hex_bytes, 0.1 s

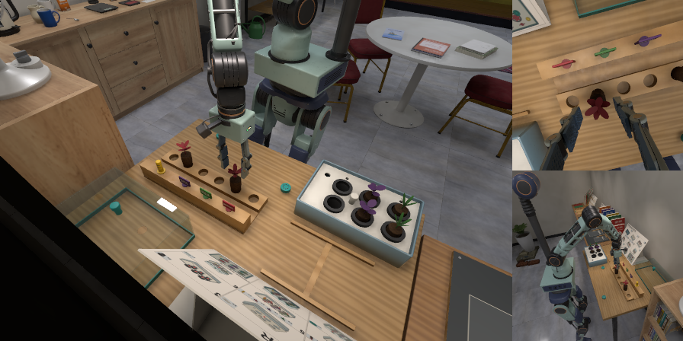R -47 516 504, 0 100 0, -84 0 54, 57. Camera 644, 2 73 69, 100 -3 0

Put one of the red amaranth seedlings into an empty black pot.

8077FD8A2800800800958
